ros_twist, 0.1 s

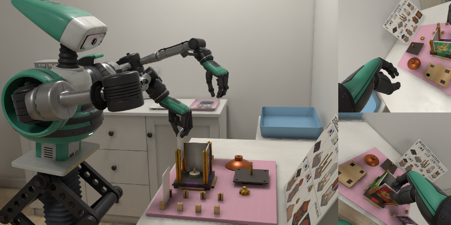R 396 91 189, 0 -1 -100, 99 10 0, 0, tips 16 38 124, 23 54 125, 6 52 125, -10 42 59, -21 41 53. L 478 390 267, 0 1 -100, -87 49 1, 17, tips 15 -31 125, 23 -62 125, 7 -63 126, -10 -40 66, -21 -39 60. Base. Camera 700 -1192 585, -25 94 -24, 97 25 -4

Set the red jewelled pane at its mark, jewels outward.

right_twist: {linear: {x: -0.006, y: 0.005, z: -0.012}, angular: {x: 0.00, y: 0.00, z: 0.00}}
right_gripper: {position: 0.001}
right_thumb: {thumb_x: 0.000, thumb_y: 0.000, thumb_z: 0.000}
right_index: {index_x: 0.000, index_y: 0.000, index_z: 0.000}
right_middle: {middle_x: 0.000, middle_y: 0.000, middle_z: 0.000}
right_ring: {ring_x: 0.000, ring_y: 0.000, ring_z: 0.000}
right_little: {little_x: -0.002, little_y: -0.010, little_z: 0.014}
left_twist: {linear: {x: 0.000, y: 0.000, z: 0.000}, angular: {x: 0.00, y: 0.00, z: 0.00}}
left_gripper: {position: 0.016}
left_thumb: {thumb_x: 0.000, thumb_y: 0.000, thumb_z: 0.000}
left_index: {index_x: 0.000, index_y: 0.000, index_z: 0.000}
left_middle: {middle_x: 0.000, middle_y: 0.000, middle_z: 0.000}
left_ring: {ring_x: 0.000, ring_y: 0.000, ring_z: 0.000}
left_little: {little_x: 0.000, little_y: 0.000, little_z: 0.000}
cmd_vel: {linear: {x: 0.000, y: 0.000}, angular: {z: 0.00}}
